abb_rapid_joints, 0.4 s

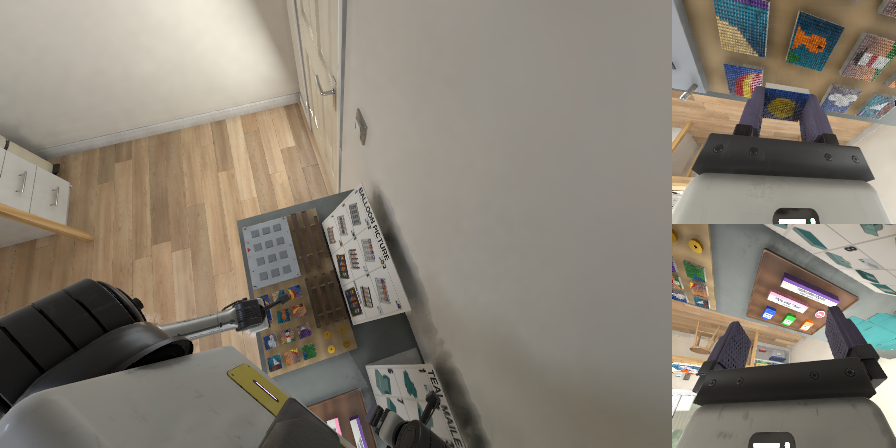R joints -48 -5 0 142 0 -106 1, 74 -211 1077, -21 7 -98, -7 -100 -6, 94. L joints -36 30 -29 105 4 -60 1, 75 245 882, 0 0 -100, -60 -80 0, 44. Torso joints 671. Base. Camera 206 31 1794, 30 20 -93, 56 -83 0
T_ROB_R: MoveAbsJ [-48.0,-4.6,-0.1,141.9,0.4,-105.8,0.6], vmax, fine, tool0;
T_ROB_R: g_MoveTo 94.0;
T_ROB_L: MoveAbsJ [-36.2,30.3,-29.1,105.5,4.4,-59.8,1.5], vmax, fine, tool0;
T_ROB_L: g_MoveTo 44.4;
Set_torso [670.7];
Set_base [0.0,0.0,0.0];

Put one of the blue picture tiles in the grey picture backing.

T_ROB_R: MoveAbsJ [-48.0,-4.6,-0.1,141.9,0.3,-105.8,0.6], vmax, fine, tool0;
T_ROB_L: MoveAbsJ [-25.5,37.0,-26.1,103.2,19.4,-63.4,-5.6], vmax, fine, tool0;
T_ROB_L: g_MoveTo 34.7;
